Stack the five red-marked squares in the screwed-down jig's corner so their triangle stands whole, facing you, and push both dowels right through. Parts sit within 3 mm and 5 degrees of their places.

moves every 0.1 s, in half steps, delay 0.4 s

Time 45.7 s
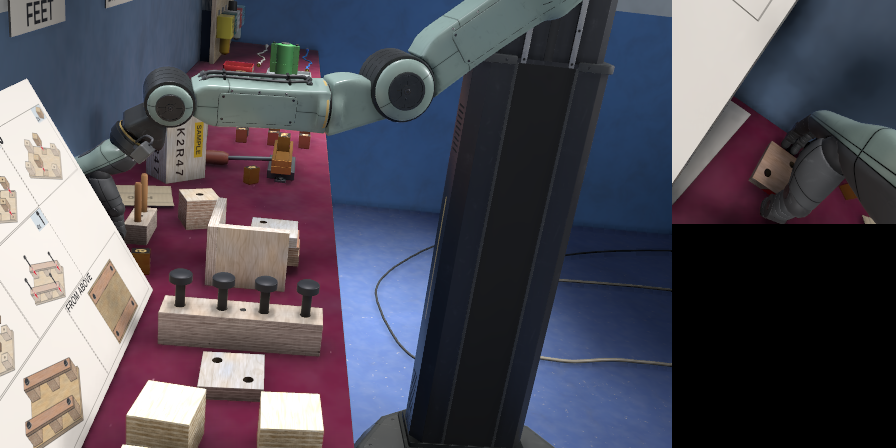C521 R415615502500600500400500502085t520504649i528608650m505609650r484609646e528546528

hold
Rt500501500i500498500m500498500r500499500
Rt500504500i500495500m500495500r500495500
Rt500508500i500492500m500492500r500492500
Rt500510500i500490500m500490500r500490500
Rt500508500i500495500m500495500r500495500
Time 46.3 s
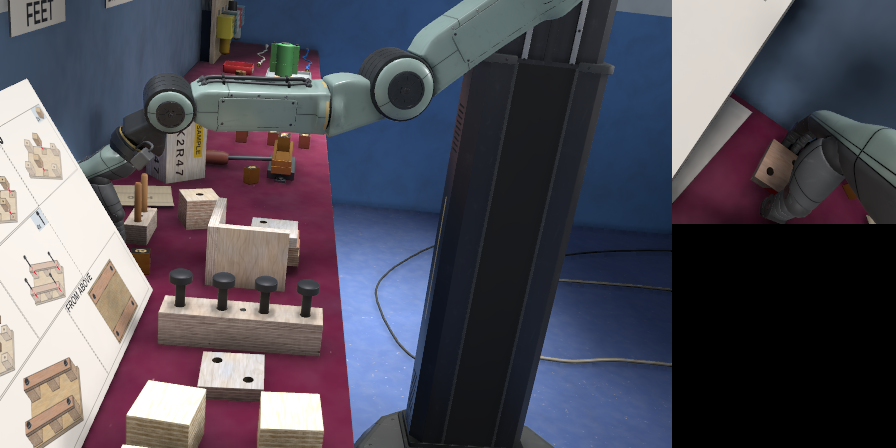C521 R415615502500600500400500502085t520504649i528608650m505608650r484609646e528546528

Rt499499500i499500500m500500499r500495500
Rt500507500i500497500m500499500r500499500
Rt500515499i500492500m500496500r500499500
R500498500t501522498i500488499m500494499r500498499
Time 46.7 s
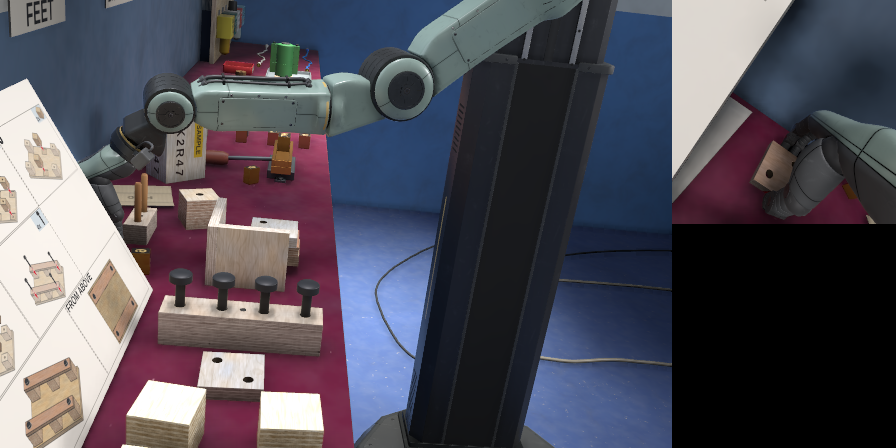C521 R415615502500600500400500502070t520511649i528599650m505600650r484600646e528546528

R500490500t500520498
R500478500t500521498i500487499m500492499
R500458500m500493499r500497500
R500438500
R500422500
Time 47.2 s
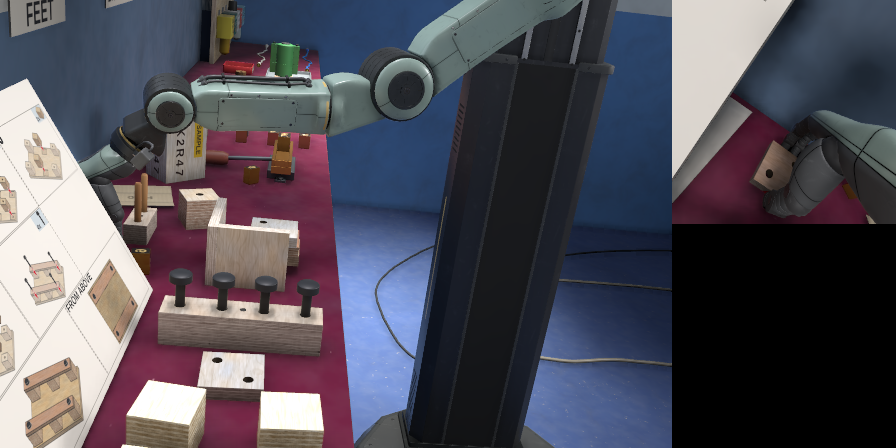C521 R415615502500600500400500502068t520512649i527599650m505599649r484599645e528546528

R502416500
R500420500
R500432500
R500448500
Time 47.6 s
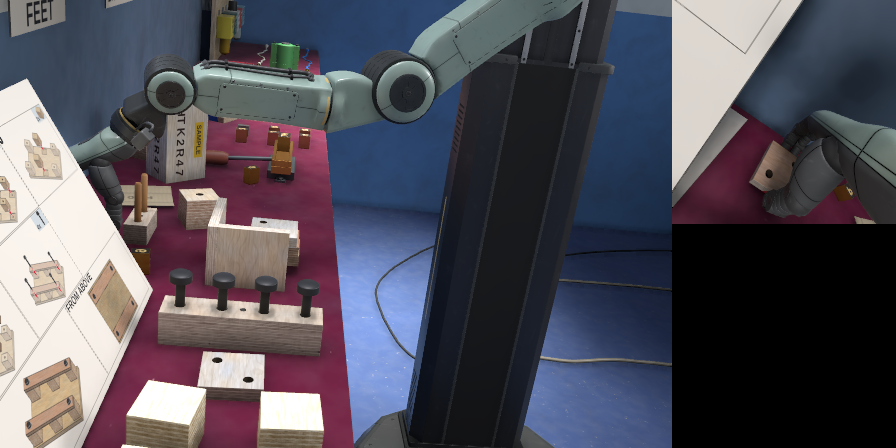C521 R415604502500600500400500502068t520512649i527599650m505599650r484599645e529547528

R500464500
R500478500
R500490500
hold
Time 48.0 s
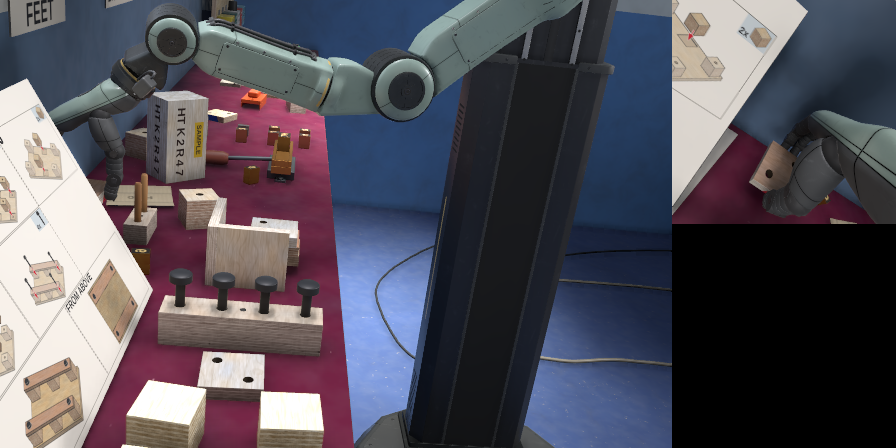C521 R415587502500600500400500502068t520512649i527599650m505599650r484599645e528546528

hold
hold
R514500502
R530500504
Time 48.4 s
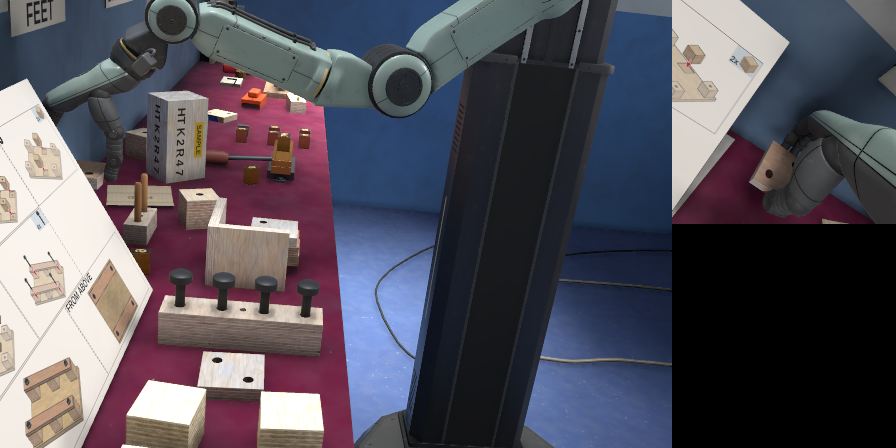C521 R415584502500600500400500502068t520512649i527599650m505599650r484599645e527545528

R554500507
R576498511500498500500t499522497
R592500513
R598500513500498498500
R602500513500498498500
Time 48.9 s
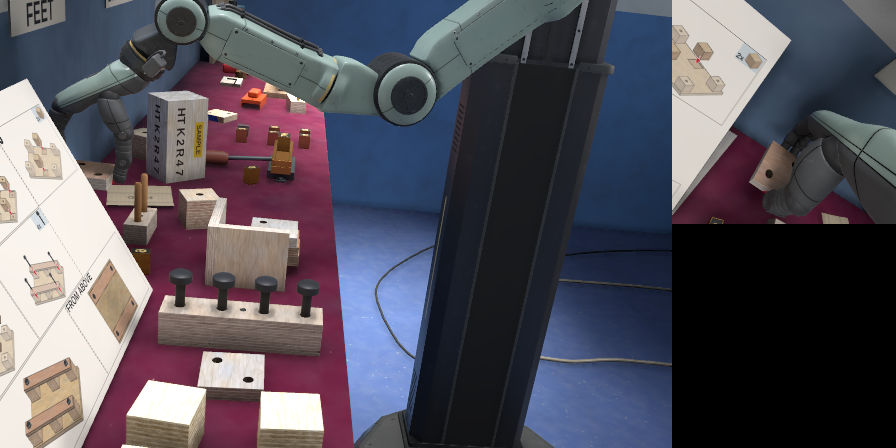C521 R422584503500600500400500502068t520512649i527599650m505599650r484599645e532551529

R604500513500496498500
R606500513
R608500513500498496500
R606502513500498496500
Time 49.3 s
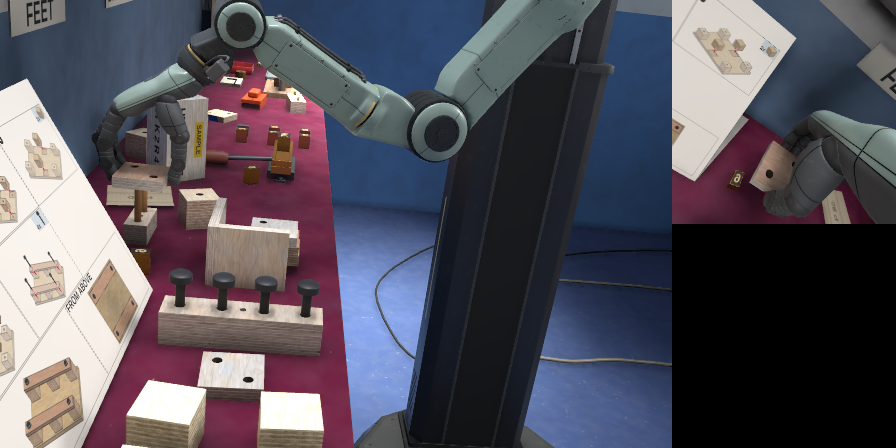C521 R446584506499600500400499500068t520512649i527599650m505599650r484599645e548565532

R604502515500496498500
R596508513
R582518511
R556540507
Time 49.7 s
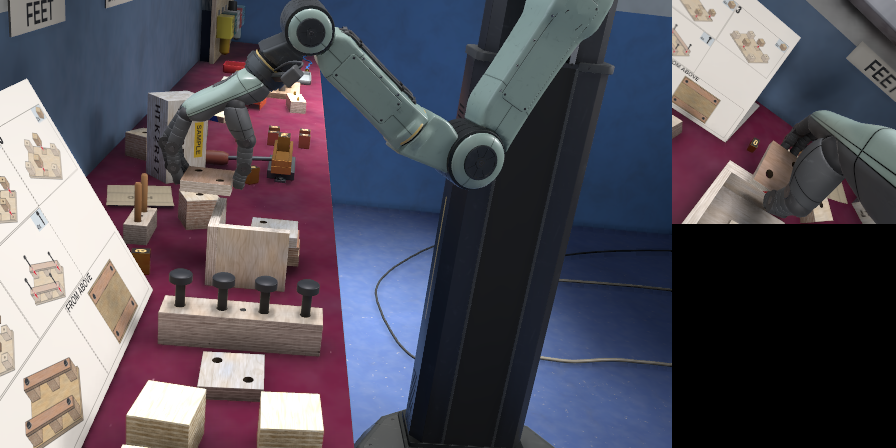C521 R470584509499600499400499498068t520512649i527599650m505599650r484599645e566574536

R528560502
R510556500
R502542500500498498500
R500528500
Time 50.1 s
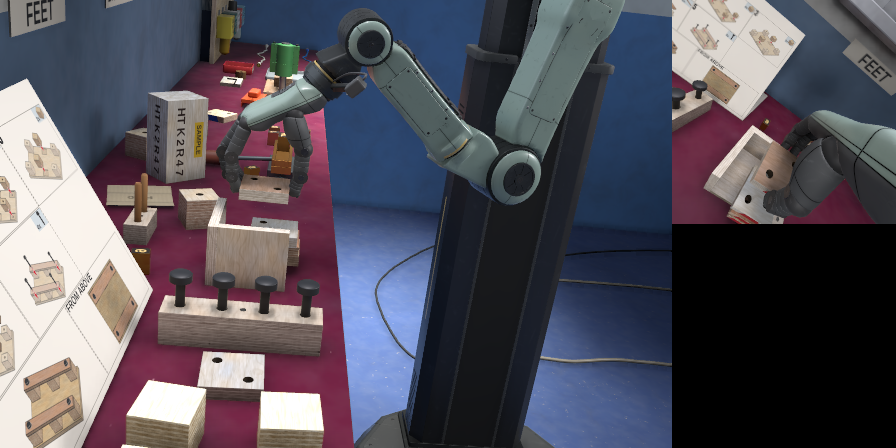C521 R485588511499600499400499497068t520512649i527598650m505599650r484599645e582580541

R500518500
R500508500
hold
R502502500
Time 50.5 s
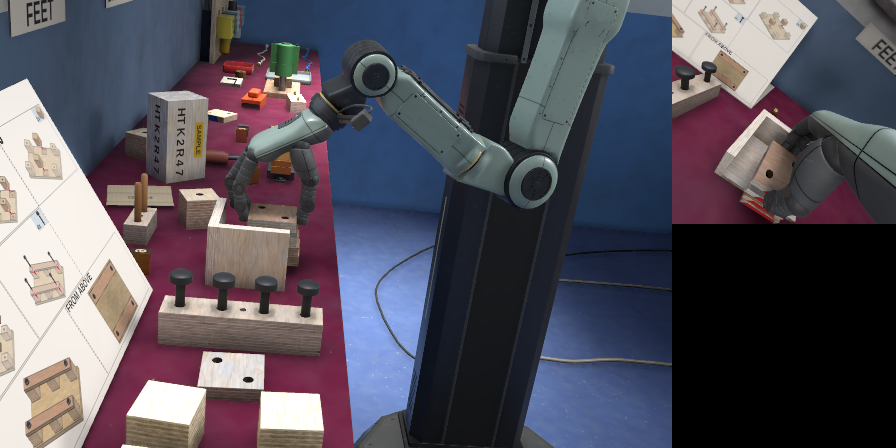C521 R486598511500600500400500496068t520512649i527599650m505599650r484599645e588581543

hold
Rt500518498i500489499m500494499
Rt500508500i500496500m500498500r500499500
Rt500500501i500501500m500501500r500501500
Rt500499500
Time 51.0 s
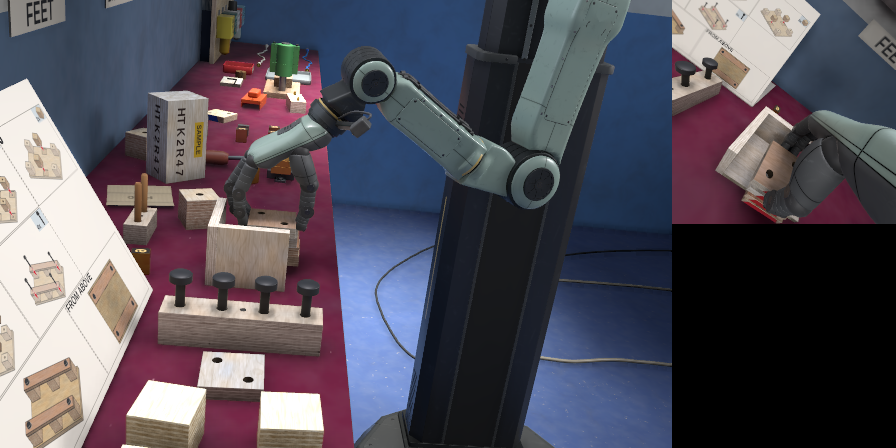C521 R486599511500600499400500496068t520512649i527599650m505599650r484599645e589581543

Ri500501500m500501500r500501500
Ri500501500m500501500r500501500
Rt500499500i500502500m500502500r500503500
Rt500495500i500506500m500506500r500506500
Rt500493500i500507500m500507500r500507500
Rt500495500
Rt500498500r500503500
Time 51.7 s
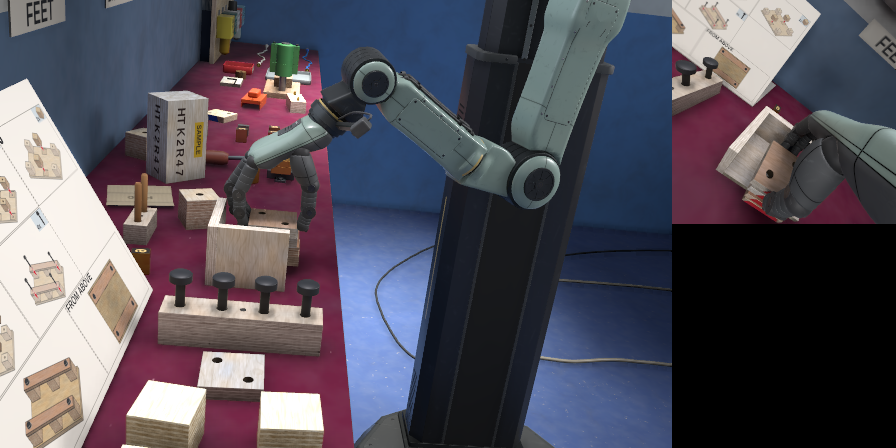C521 R486600511500600500400500496074t520509649i527602650m505602650r483602645e589581543

hold
Rt500501500
R498488500
R498474500m501502500
R500452498
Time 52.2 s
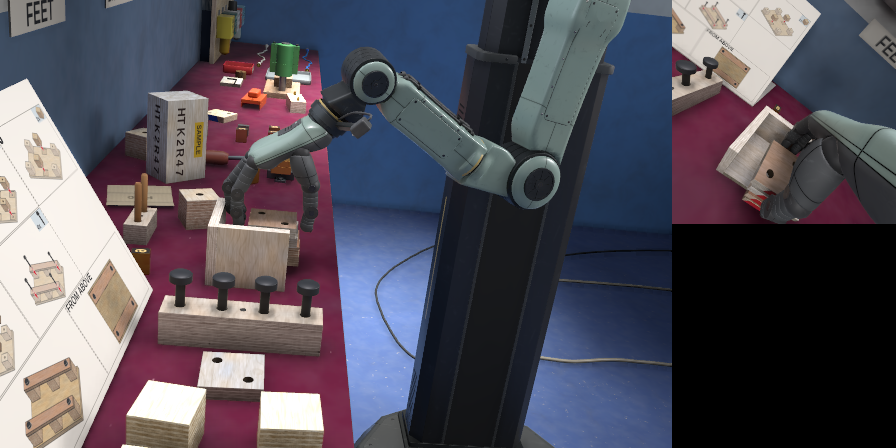C521 R486600511500600500400500496085t519503649i527608650m505607650r483609645e589581543

R500432494m500500501
R498438470
R497460442m500499500
R497480418
R495494402500498500500
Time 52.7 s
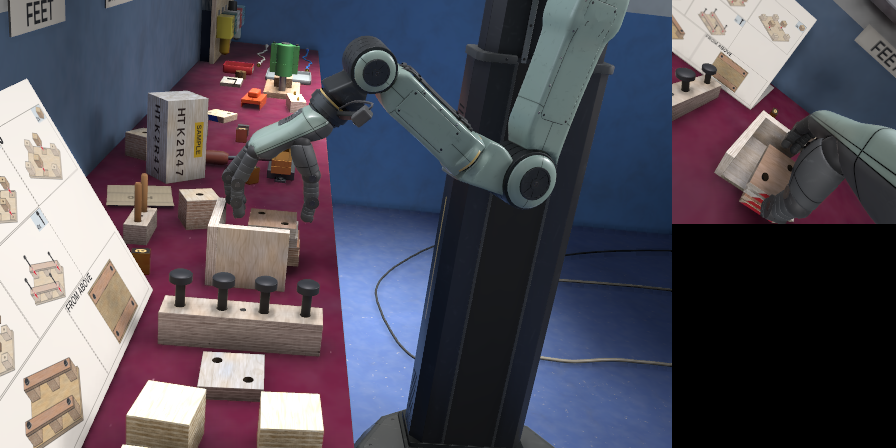C521 R486592511500600499400500497085t519504649i527608650m506609650r483609645e583580541

R495500394
R495500392500498500500
R495498392
R495498392498498500500
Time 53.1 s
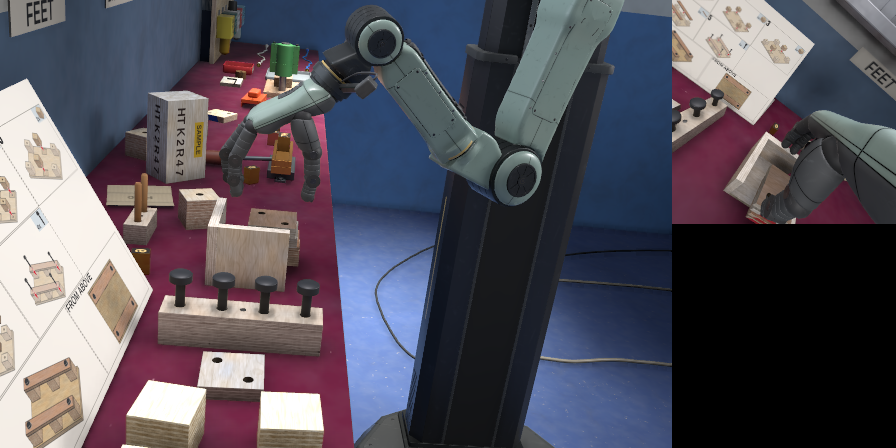C521 R485584494500600500400500496085t519504649i527608650m506608650r483609645e576577533

R495500394
R495500394
R495498394498498502500
R495498394
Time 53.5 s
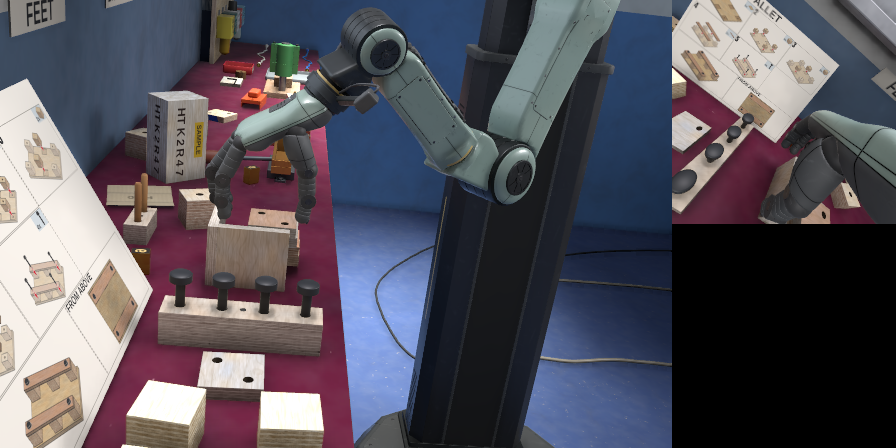C521 R484584472500600500400500495085t519504649i527608650m506608650r483609645e570573521

R495502396500498500500
R495508404500498500500
R497528428
R498552456
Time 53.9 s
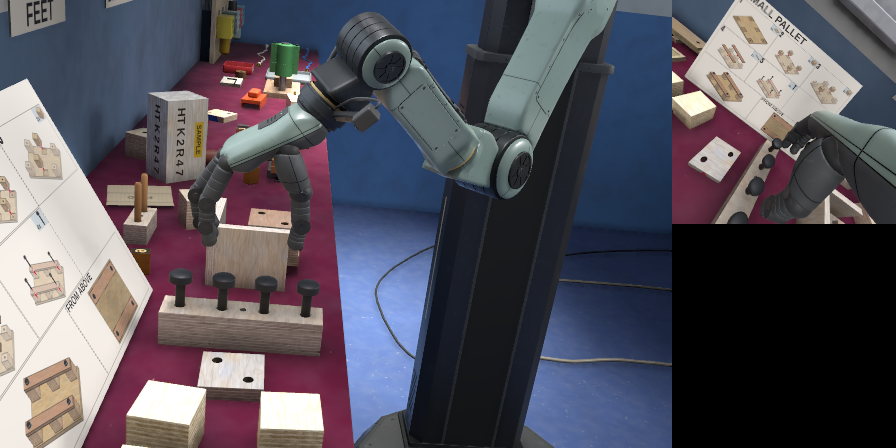C521 R483584445500600500400500494085t519504649i527608650m506608650r483609645e565565507

R498572482
R498580496
R500572502
R500556504
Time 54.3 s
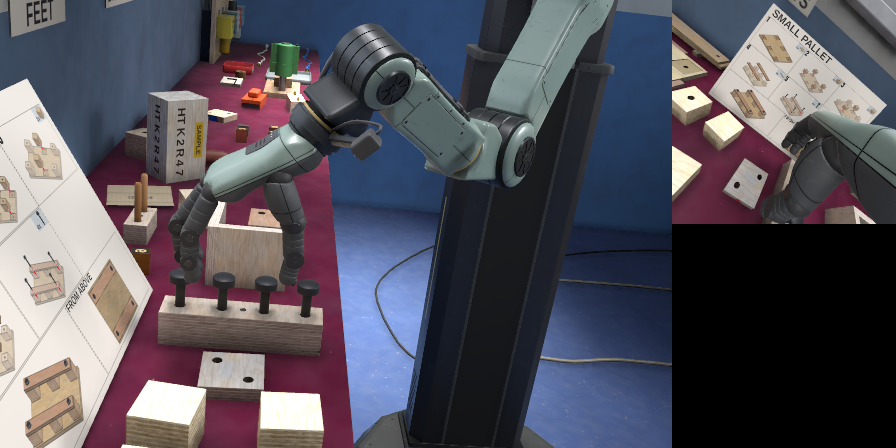C521 R482589429501600501400501493085t519504649i527608650m506608650r483609645e563560498

R498532504
R500514504
R500504502
hold
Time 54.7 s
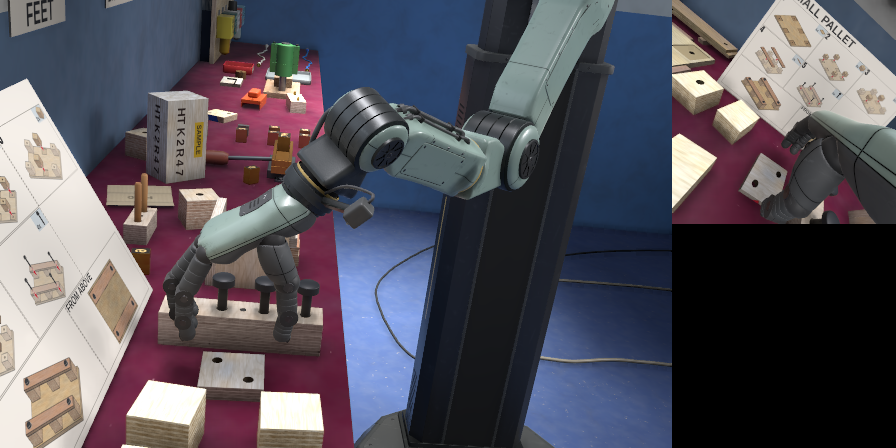C521 R482604428500600501400500493085t519504649i527608650m506608650r483609645e565562500

hold
R500508500500498500500
R502518502
R502526502
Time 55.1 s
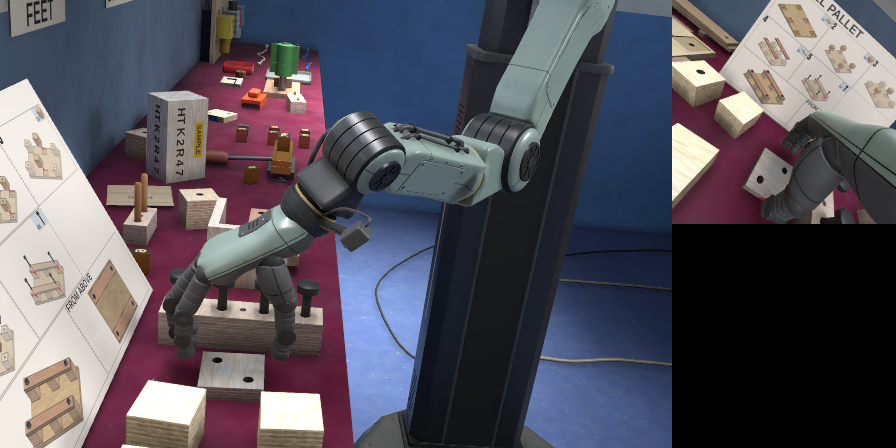C521 R482607428500600500400500493085t519504649i527608650m506608650r483609645e565562501

R502532500
R502528500
R500518500
R500506500
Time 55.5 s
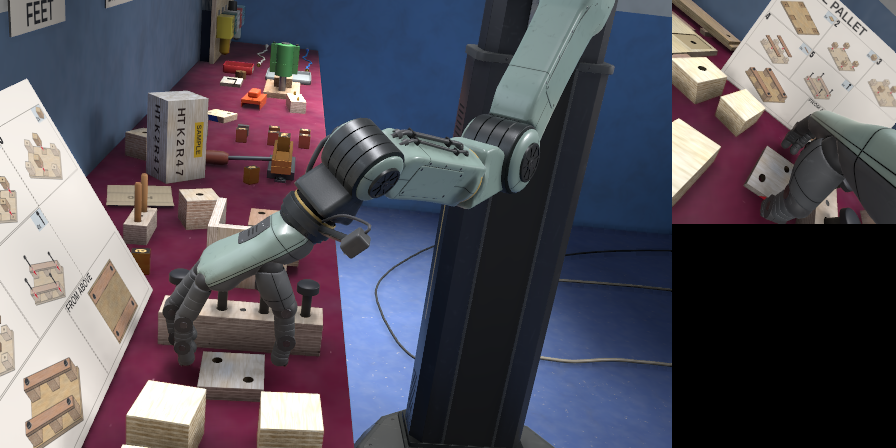C521 R482611428500600500400500492085t519504649i527608650m506608650r483609645e566563502

hold
hold
R500500500t500502500i500498500m500498500r500498500
Rt500505500i500495500m500495500r500495500
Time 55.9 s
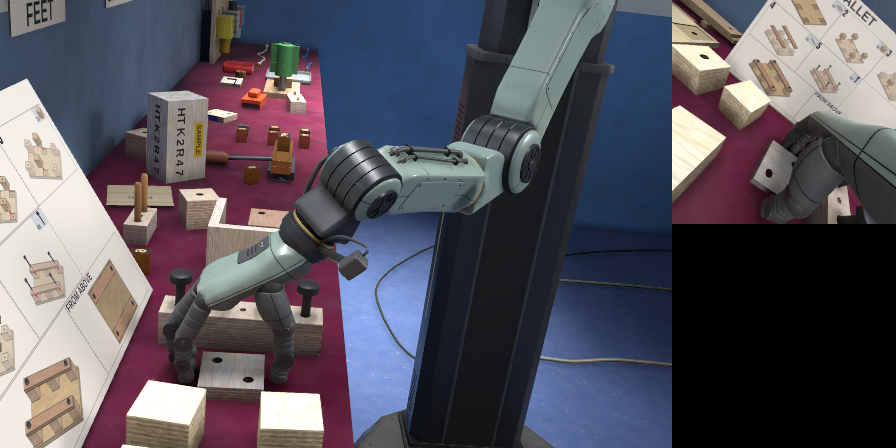C521 R482615428500600500400500492085t519504649i527608650m506608650r483609645e566563502

Rt500508500i500492500m500492500r500492500
Rt500510500i500490500m500490500r500490500
Rt500504500i500495500m500495500r500495500
Ri500499500m499500500r500495500
Rt500511500i500496500m500499500r500499500
Rt501520498i500491499m500496499r500498500
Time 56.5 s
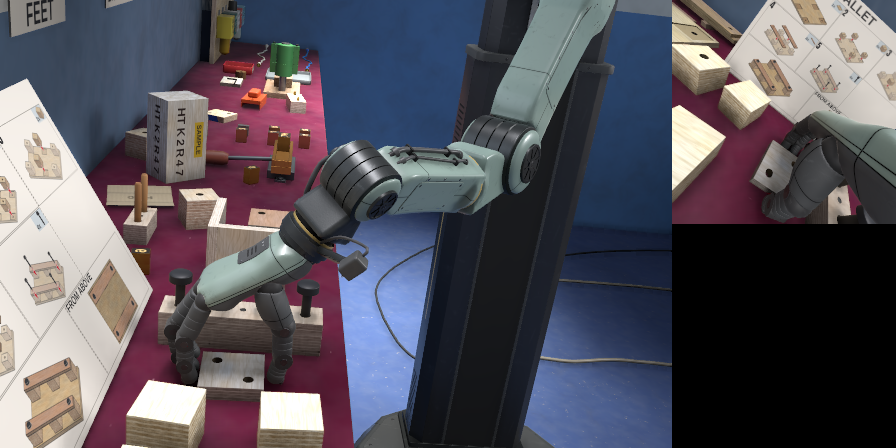C521 R482615428500600500400500492072t520510649i527601650m506601650r483602645e566563502

R500498500t501522498i500489499m500495499
R500490500t500522498i500487499m500492499
R500478500r501497500
R500458500
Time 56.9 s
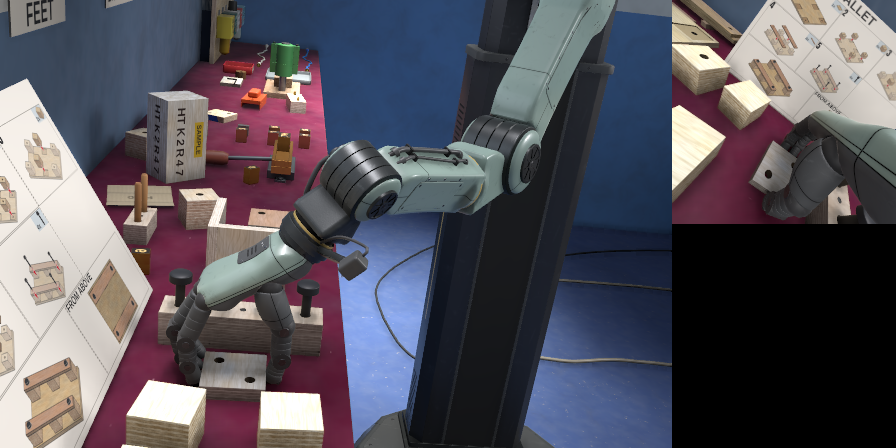C521 R482615428500600500400500492069t520512649i527599650m505600650r483599646e566563502

R500438500
R500422500
R500416500500500500500
R500420500
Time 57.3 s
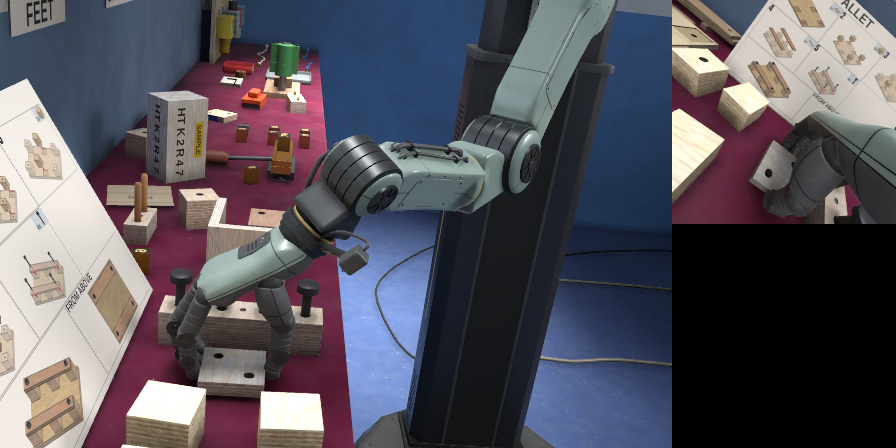C521 R482612428500600500400500492068t520512649i527599650m505599650r484599646e566563502

R500432500
R500450502
R500464502
R500478500
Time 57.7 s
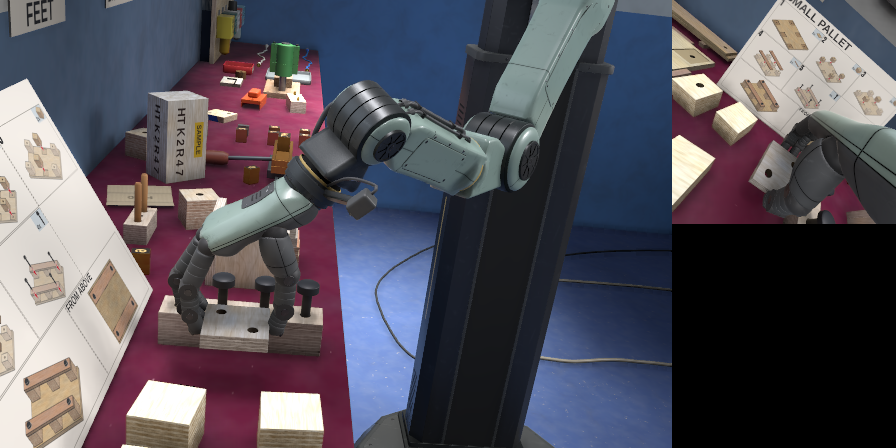C521 R482595428500600499400500492068t520512649i528599650m505599650r484599646e564561499

R500492498
R500498500
hold
hold
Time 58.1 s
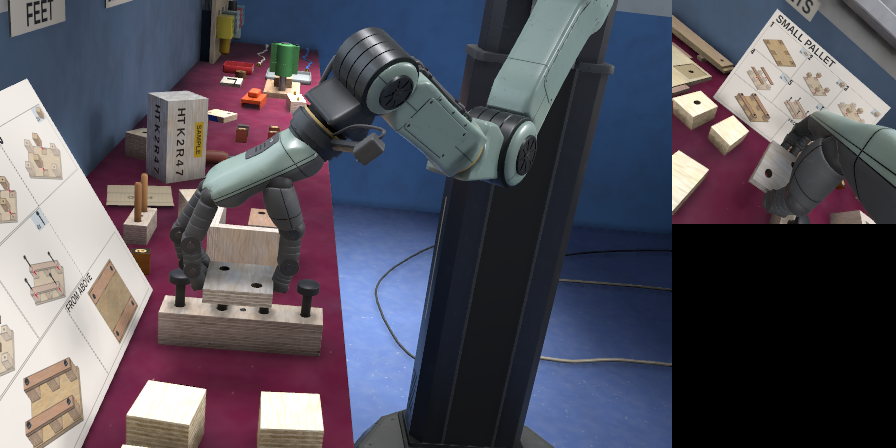C521 R482584428500600500400500492068t520512649i528599650m505599650r484599646e562559498

R502500514
R502500532
R501500560
R503500582t499522498
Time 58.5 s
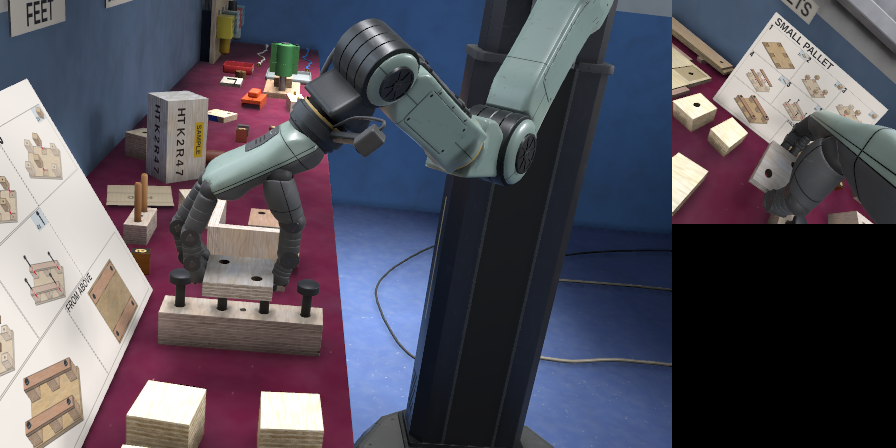C521 R482584428500600500400500492068t520512649i528599650m505599650r484599646e562559497

R503500600500502500500
R503500606
R503500608
R503500608502502498500
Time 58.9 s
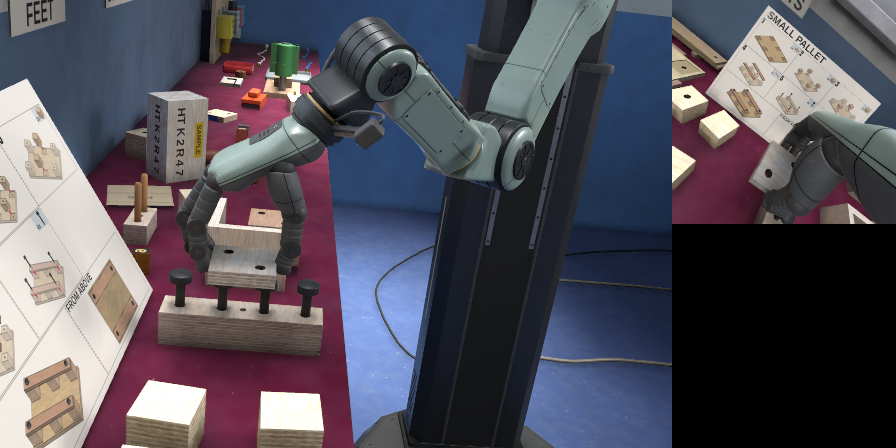C521 R483584444500600499400500492068t520512649i528599650m505599650r484599646e565564505

R503500610
R503502610
R503502608
R503500608500502500500
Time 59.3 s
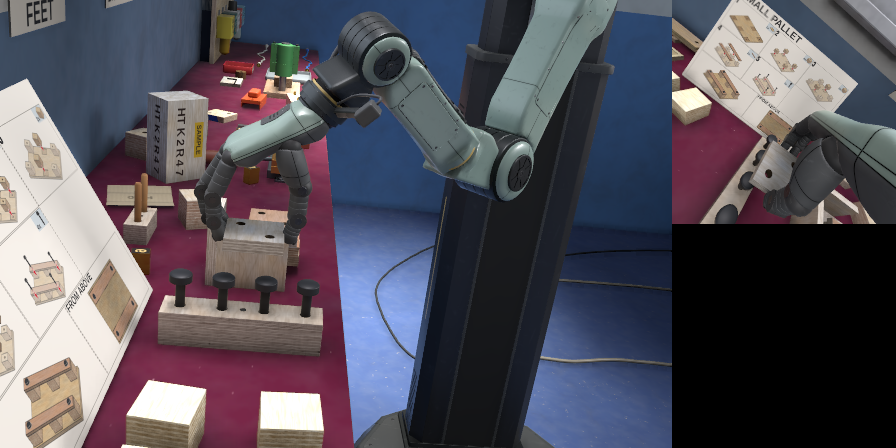C521 R483584468500600499400500494068t519512649i528599650m505599650r484599646e569572519

R503500608
R503504604
R501518584
R501534560502502498500
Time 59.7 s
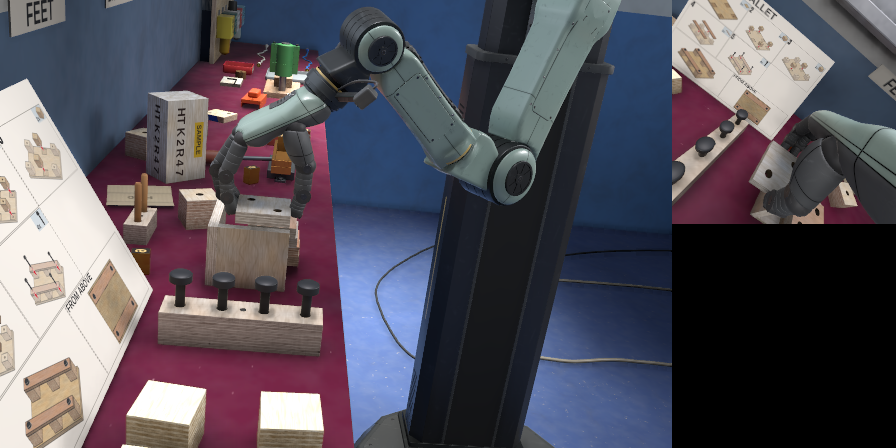C521 R484584490500600499400500494068t519512649i528599650m505599650r484599646e575577532

R502542534
R500540512
R500530502
R500520500
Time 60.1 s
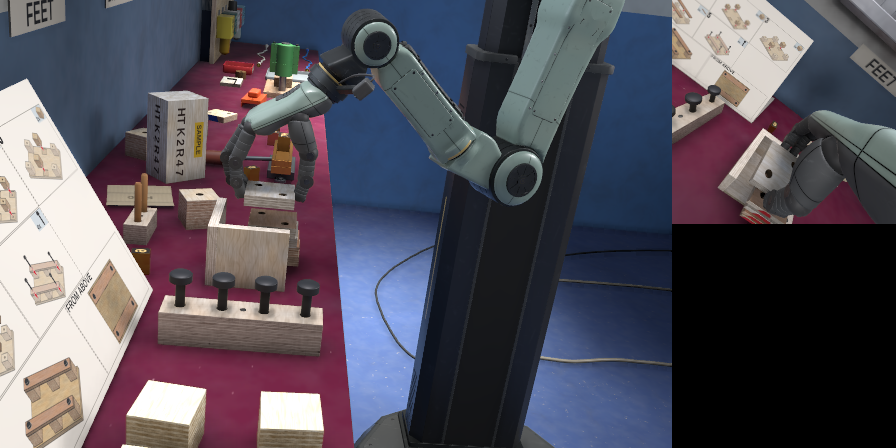C521 R485588509500600499400500495068t519512649i528599650m505599650r484599646e581579540

R500510500
hold
hold
Rt500517498i499491499m501495499r499498500
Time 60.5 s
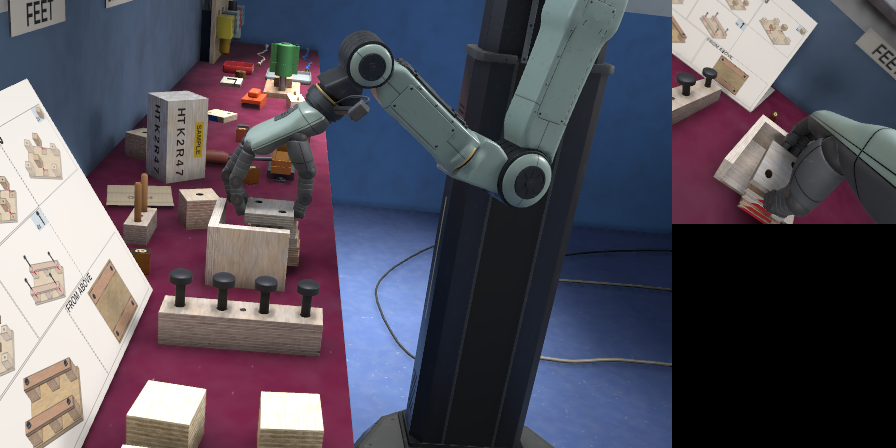C521 R485595510501600500400501495068t519512649i528599650m505599650r484599646e585580542

Rt500506500i500497500m500498500r500499500
Rt500499500i500501500m500501500r500501500
hold
Ri500501500m500501500r500501500
Rt500499500i500501500m500501500r500502500
Rt500498500i500503500m500503500r500504500
Rt500494500i500507500m500507500r500507500
Rt500494500i500507500m500507500r500507500
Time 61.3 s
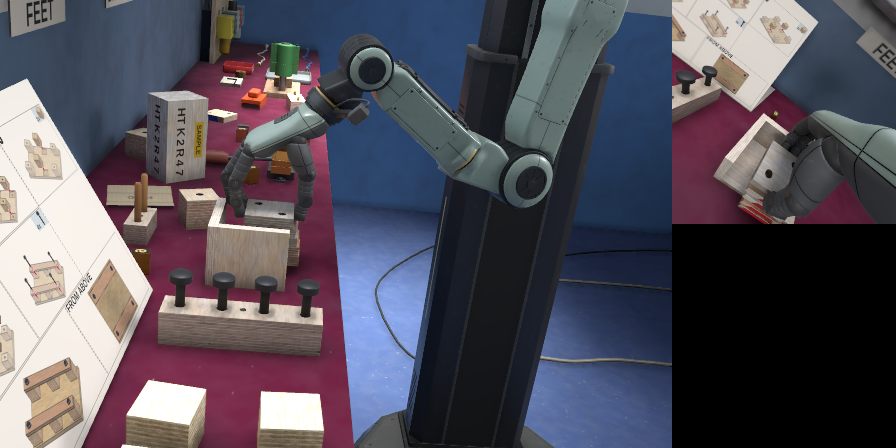C521 R485595510500600500400500495072t519510649i527600650m505600650r484600646e585580542

Rt500496500
R500498500t500499500
R500488500
R500476500
R500462500
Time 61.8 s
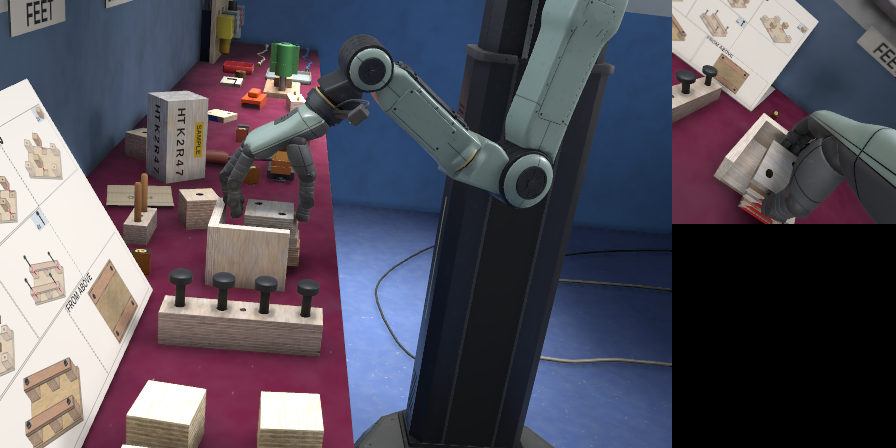C521 R485595510501600500400501495085t519504649i527608650m505608650r484608646e585580542

R500452500
R500460500
R500476500
R500488500
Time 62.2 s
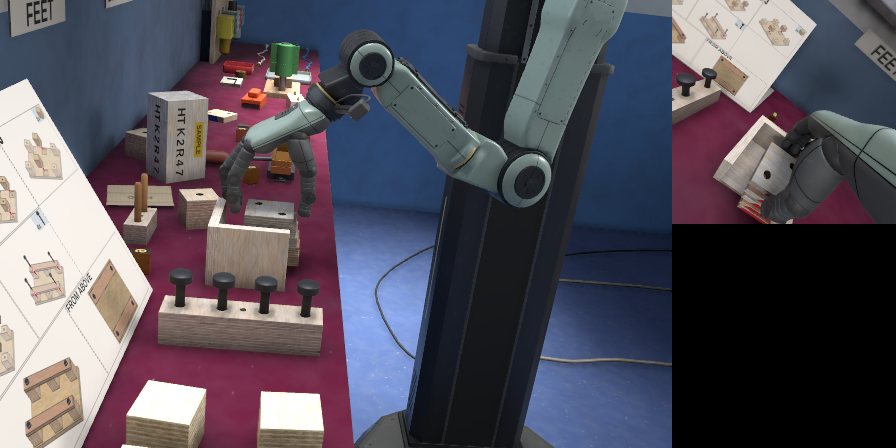C521 R485590510500600500400500495085t519504649i527608650m505608650r484609646e582580541

hold
hold
hold
R504500504498506500500t500503500i500496500m500497500r500497500
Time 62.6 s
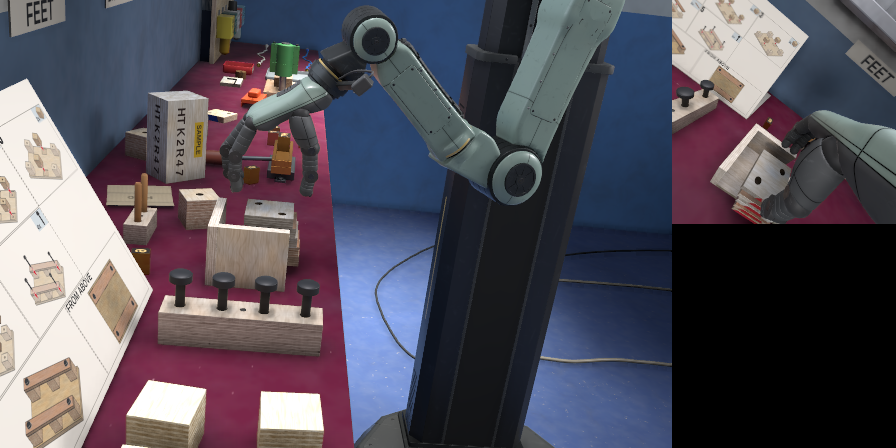C521 R485584510500600500400500495085t519504649i527608650m505608650r484609646e579579540

R510500512496514502500t500507500i500493500m500493500r500494500
R518502520494522502500t500510500i500490500m500490500r500491500
R522502524492530500500t500511500i500490500m500489500r500490500
R522502526492532500500t500510500i500489500m500489500r500489500
R522504528492532502500t500510500i500489500m500489500r500489500
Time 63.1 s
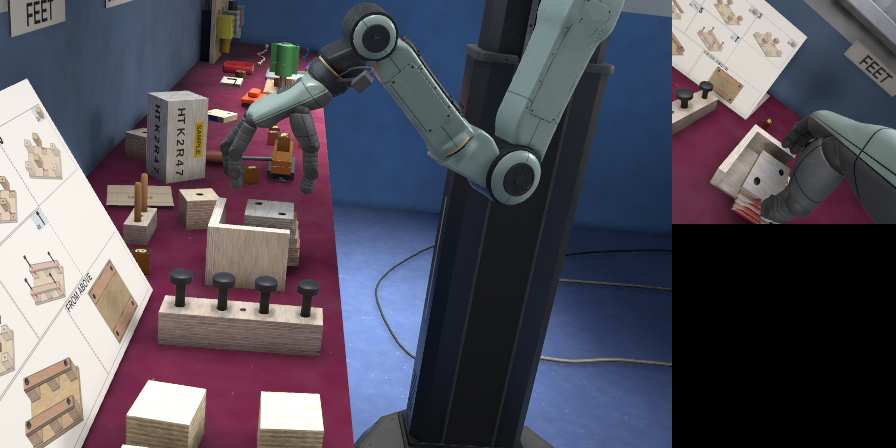C521 R485584511500600498400500501079t519507649i527604650m505605650r484606646e580579540

R524502528492534502500t500509500i500489500m500490500r500489500
R524502526492534502500t500509500i500490500m500490500r500489500
R524502526492532504500t500510500i500495500m500495500r500494500
R524504526492532504500t500504500i500495500m500495500r500495500
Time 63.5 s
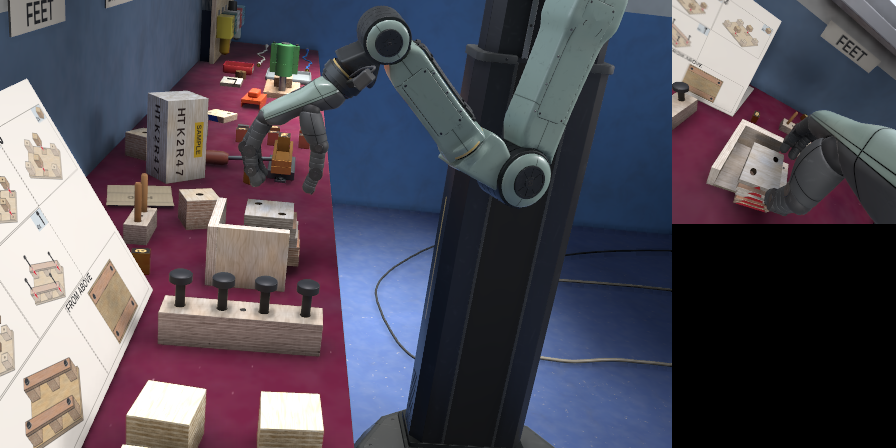C521 R490585516498600492402500521055t519518649i527592650m505592650r484594646e586580542

R524504526492532504500t500503499i500496499m500497499
R524506526494532504500t500501500i500499500m500498500
R520520522494528504500t500501500i499500500
R514536516494524504500t500508498i500496499m500498499
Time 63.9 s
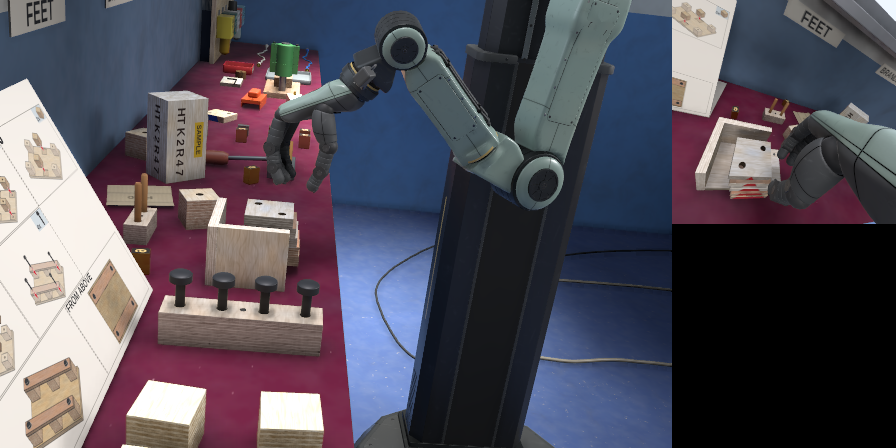C521 R495585522493599486411500546033t520530649i527582650m505582650r484582646e593581544

R506558506498514502500t500501500i500499500m500499500
R498576496500504500500t500502500m500499500
R494576492t500506499i500498500m500498500
R494566492t500500501i500501500m499500500
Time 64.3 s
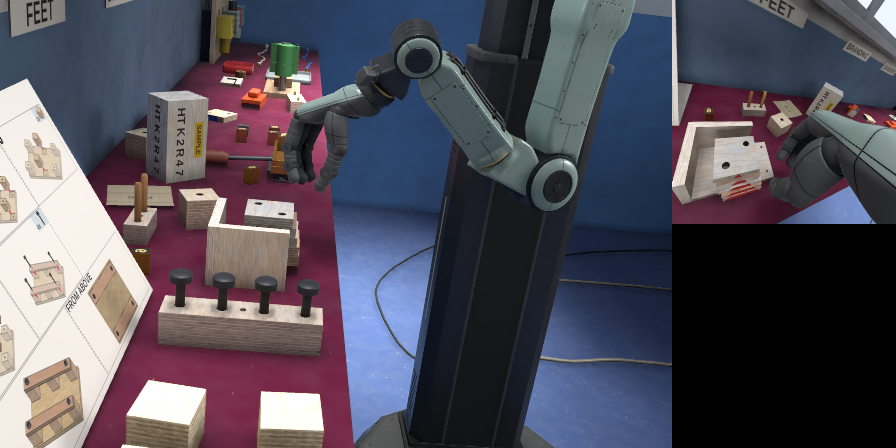C521 R499588527486598483424500565029t520532649i527579650m505579650r484580646e600582547

R494550494m500501500
R494538496t500496501
R496522496
R500508498
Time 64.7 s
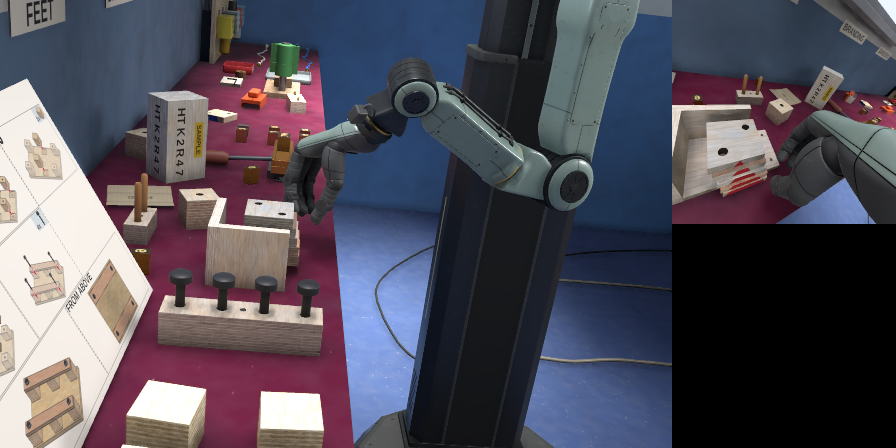C521 R499604527485597483427500568020t520538648i527576649m505577650r484580646e606582549

R500502500
hold
hold
R496500496
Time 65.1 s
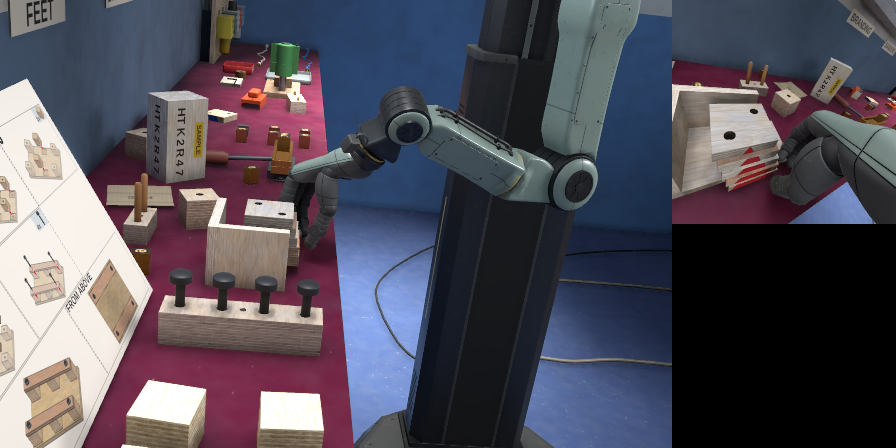C521 R498611526485597483427500568026t520534649i527579650m505579650r484580646e607582550

R492500490
R488500486
R484498482
R482498480
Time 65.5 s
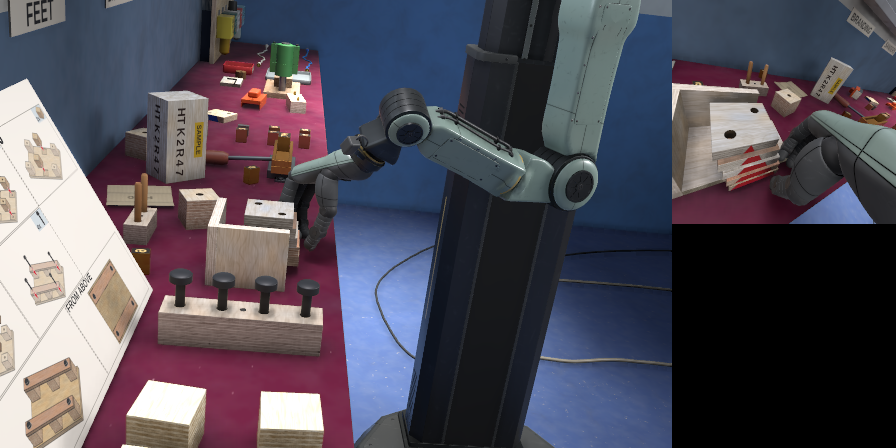C521 R497611525485597483427500568026t519534649i527579650m505579650r484580646e607582550

R482500480
R482500482
R482500482
R482500482
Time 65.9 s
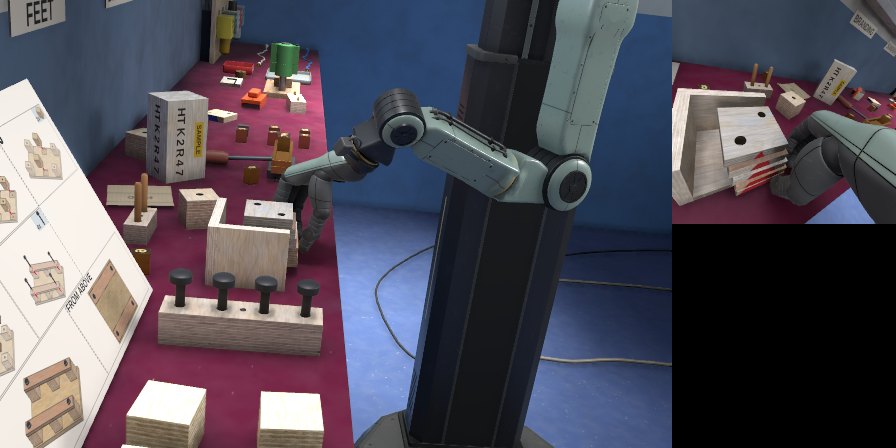C521 R494611522485597483427500568026t519534649i527579650m505579650r484580646e603582548

R482500480500502500500
R480500480i500500501
R480502480
R482502482
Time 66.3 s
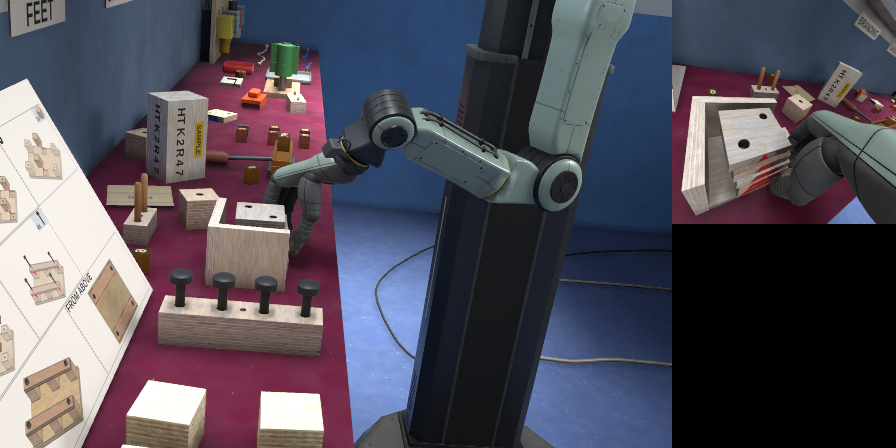C521 R490611518485597483427500568026t519533649i527579650m505579649r484579645e598582546

R486502484i500499499r500501500
R488500486
R490500488
R492500492
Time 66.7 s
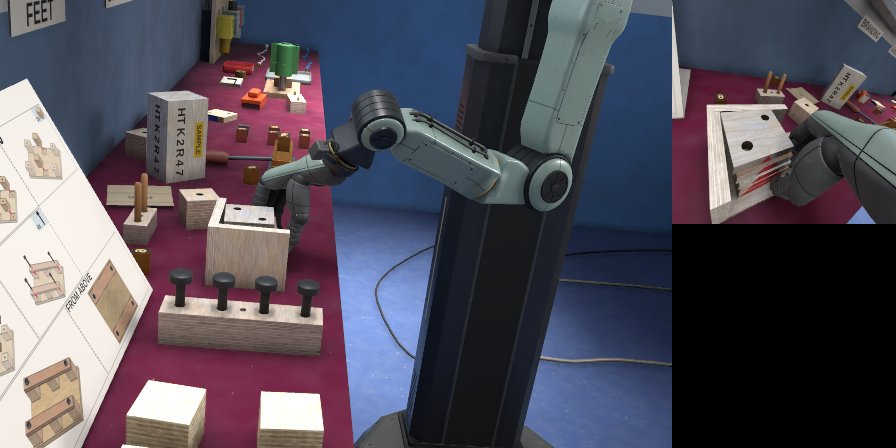C521 R486611513485597484427500569027t519533649i527579651m505579650r484579645e593581543

R494500494
R494500496
Rt501501499
R498500498i501499500
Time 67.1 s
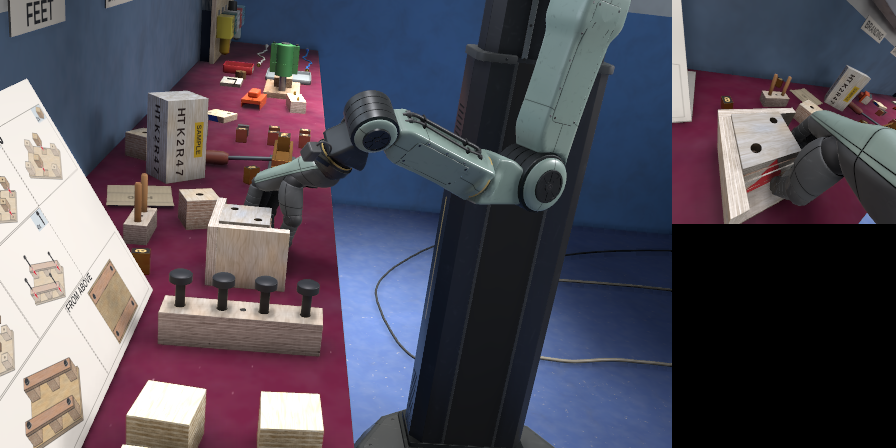C521 R484611511485597484427500569027t519533649i527579650m505579650r484579645e590581541

Rt502502499
Rt501502500r500499500
R504498506t501506500i500498500m500499500r500495500
R510492512t501509499i500496499m500498500
R510476510
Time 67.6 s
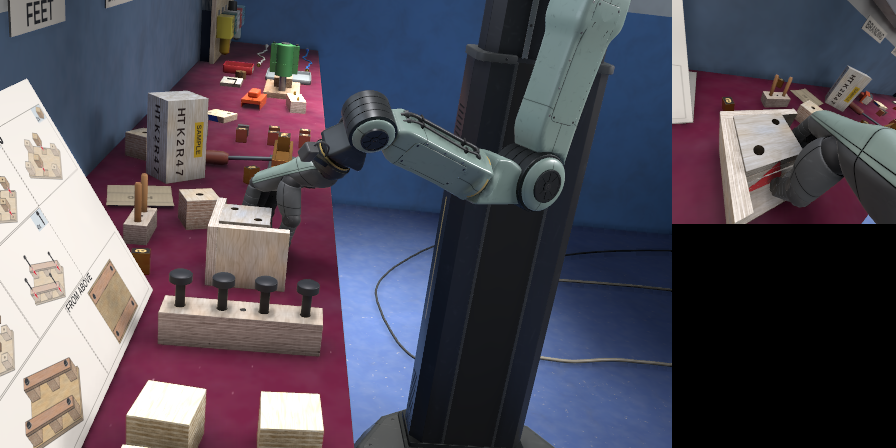C521 R484611511485597484427500569028t519532648i527579650m505579650r484579645e590581541

R506462506t500497500i500502500m500501500r500504500
R500464500t500493501i500503501
R496474496
R492488492t500498500
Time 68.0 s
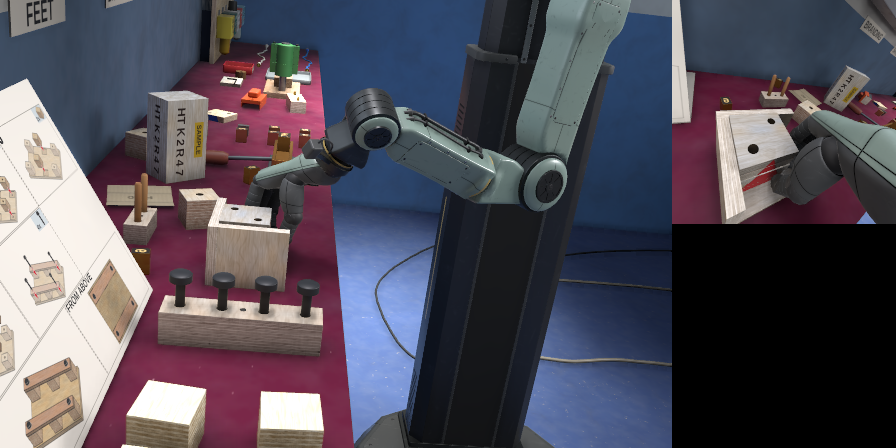C521 R485608512484597483427500569018t519539648i527576649m505577650r484575645e591581542

R492496490
R494500494
R496500496t500501500
hold
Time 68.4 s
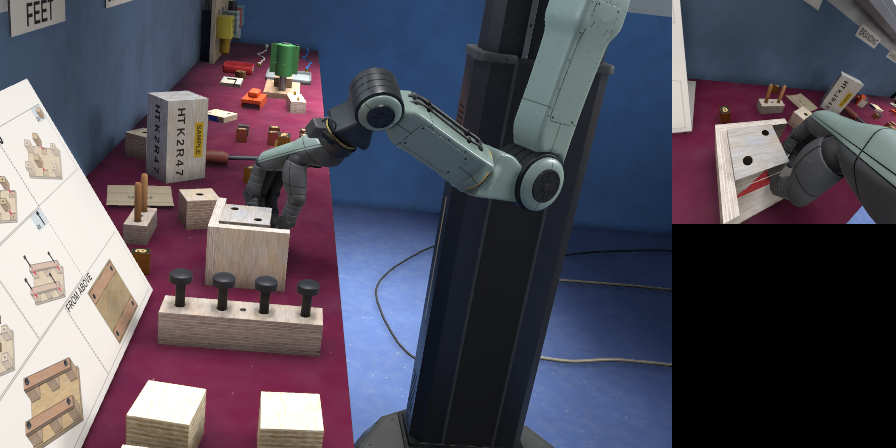C521 R484603512484597483427500569027t519533649i527579650m505579650r484579645e589581540

hold
R498500498t501501500
Rt502501500
hold
